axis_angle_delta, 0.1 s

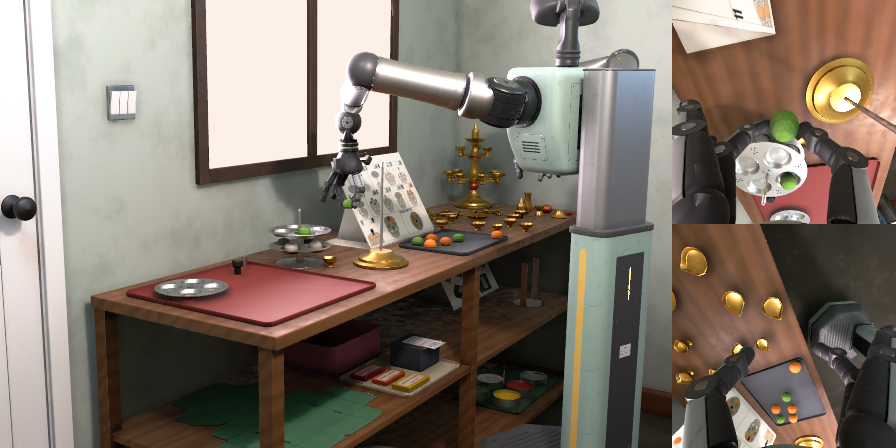R 489 -383 199, -1 0 -100, -100 0 1, 69, tips 0 -44 145, 23 101 131, 0 43 147, -23 101 131. L 537 359 167, 0 -1 -100, -100 -8 0, 30, tips 0 25 145, 23 -93 137, 0 -23 146, -23 -87 140. Base. Camera -1413 1855 532, 79 -59 -17, -60 -80 0

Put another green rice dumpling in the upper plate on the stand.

right position: 0.0 0.0 0.0; rotation: -0.93 0.37 0.00 0.1; gripper: 6.9; thumb: 0.0 0.0 0.0; index: 0.0 0.3 -0.3; middle: 0.0 0.0 0.0; ring: 0.0 0.2 -0.2
left position: 2.0 5.8 0.0; rotation: 0.05 0.08 1.00 6.0; gripper: 1.6; thumb: 0.0 -0.4 -0.1; index: 0.0 0.0 0.0; middle: 0.0 0.5 -0.1; ring: 0.0 0.0 0.0
base: 0.0 0.0 0.0
